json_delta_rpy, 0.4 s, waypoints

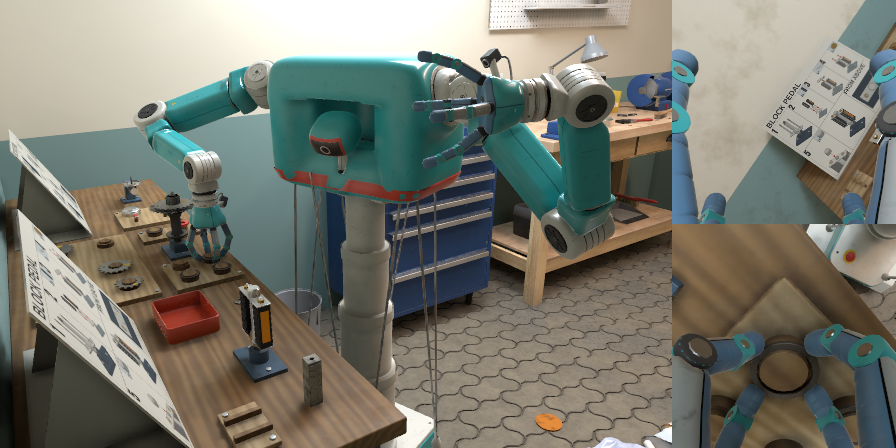R 282 -259 890, 1 0 -100, 37 93 0, 42, tips 0 -26 124, 27 0 124, 0 30 124, -29 0 124. L 371 368 1286, 63 -78 -7, -78 -62 -5, 126, tips 0 73 123, 73 0 123, 0 -73 123, -73 0 123. Base. Camera 1057 740 1397, -74 -58 -34, -61 79 -2

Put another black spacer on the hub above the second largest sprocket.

{"right": {"position": {"x": -0.1, "y": -0.7, "z": 13.6}, "grip": 0.21, "thumb": {"thumb_x": 0.0, "thumb_y": 3.4, "thumb_z": -1.5}, "index": {"index_x": -3.0, "index_y": 0.0, "index_z": -1.0}, "middle": {"middle_x": 0.0, "middle_y": -4.9, "middle_z": -1.9}, "ring": {"ring_x": 4.0, "ring_y": 0.0, "ring_z": -1.0}}, "left": {"position": {"x": 0.3, "y": -0.1, "z": 0.0}}}
